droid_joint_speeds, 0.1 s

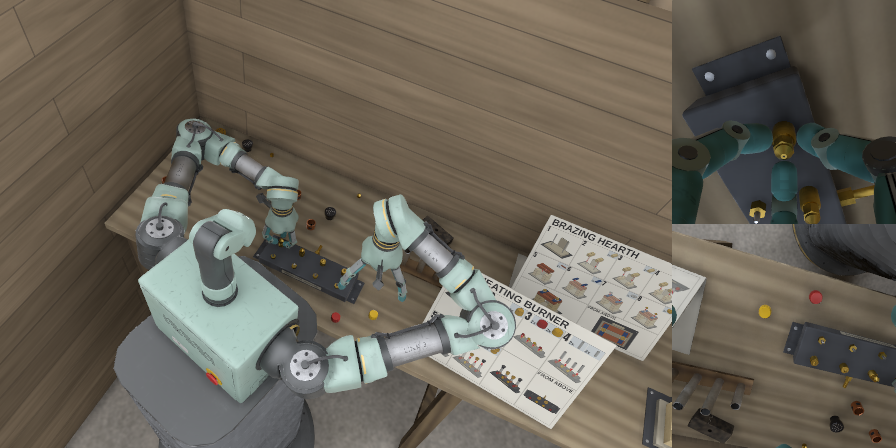R joints 103 41 -69 128 -113 136 132, 343 -170 1159, 0 0 -100, 0 100 0, 142, tips 0 -82 147, 71 41 147, -71 41 147. L joints 82 42 -94 126 -134 104 77, 389 167 917, 0 0 -100, 90 43 0, 20, tips 0 19 147, 15 -9 147, -16 -9 146. Torso joints 401. Base. Camera -267 -413 2232, 50 31 -81, 63 -77 10

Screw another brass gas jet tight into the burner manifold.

[-0.03, 0.00, 0.00, 0.03, -0.02, -0.02, 0.03, 0.00, 0.000, 0.000, 0.000, 0.000, 0.000, 0.000, 0.000, 0.000, 0.000, -0.20, -0.01, 0.21, -0.03, -0.17, 0.22, 1.65, 0.90, 0.000, -0.052, 0.000, -0.039, 0.018, 0.005, 0.031, 0.011, 0.010, 0.014, 0.000, 0.000, 0.00]
